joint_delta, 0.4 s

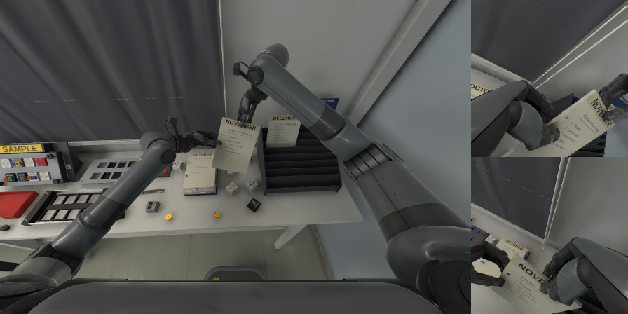R joints 60 34 -38 93 67 -96 61, 599 -24 352, -44 26 -86, 90 8 -44, 0, tips 16 37 123, 24 53 124, 6 53 124, -13 54 120. L joints 12 42 -22 120 60 -47 86, 563 67 290, -1 -96 -27, -90 -11 43, 13, tips 17 -32 124, 25 -61 124, 6 -61 125, -14 -61 121. Torso joints 722. Base. Head 0 50. Camera 127 -1 721, 64 0 -77, 0 -100 0

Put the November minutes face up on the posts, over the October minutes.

R500500501499501499500500t504530486i499482491m500490495r500499500 L501494493500487501507487t500494500i500507500m500508500r500508500
